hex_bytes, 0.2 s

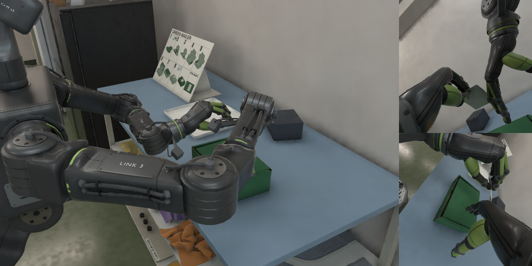R 105 535 804, 13 99 -6, -24 9 97, 96, tips 15 -12 123, 21 105 124, 4 106 125, -13 107 121, -28 104 102. L 65 458 905, 83 41 37, -38 91 -16, 0, tips 15 -43 123, 21 -54 125, 5 -55 125, -12 -52 121, -28 -52 109. Base. Camera 1437, -2 48 88, 100 3 0

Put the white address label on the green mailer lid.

6E875788781A7FE8B50008008008008008008008008008008008008008008008007FA94188D7FD8027F7FFF800800800800800800800800800800800800800800800800800800
